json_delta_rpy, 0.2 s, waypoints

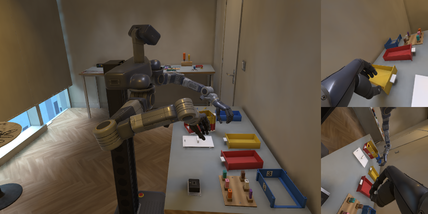R 362 -309 1095, 42 13 -90, -4 99 12, 7, tips 8 25 123, 18 30 116, 4 64 126, -12 47 122, -28 48 109. L 533 119 964, 14 -32 -94, -73 60 -31, 33, tips 15 -23 125, 21 -71 125, 4 -71 126, -13 -71 121, -28 -73 109. Base. Camera 303 -1181 1570, -13 92 -36, 99 12 -4

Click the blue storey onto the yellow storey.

{"right": {"position": {"x": -0.1, "y": -0.3, "z": 0.0}, "grip": 0.05, "thumb": {"thumb_x": 0.9, "thumb_y": 1.7, "thumb_z": -0.7}, "index": {"index_x": 0.2, "index_y": -2.7, "index_z": -1.5}, "middle": {"middle_x": -0.3, "middle_y": 0.3, "middle_z": 0.3}, "little": {"little_x": 0.1, "little_y": 0.0, "little_z": 0.0}}, "left": {"position": {"x": -0.1, "y": 0.0, "z": 0.0}, "thumb": {"thumb_x": 0.0, "thumb_y": -0.1, "thumb_z": 0.0}, "index": {"index_x": 0.5, "index_y": -0.5, "index_z": 0.6}, "middle": {"middle_x": 0.0, "middle_y": 0.7, "middle_z": -0.2}, "ring": {"ring_x": 0.0, "ring_y": 0.2, "ring_z": 0.0}, "little": {"little_x": 0.0, "little_y": 0.7, "little_z": 0.0}}, "base": {"forward": 2.2, "left": -20.1, "turn_left": -3.7}}
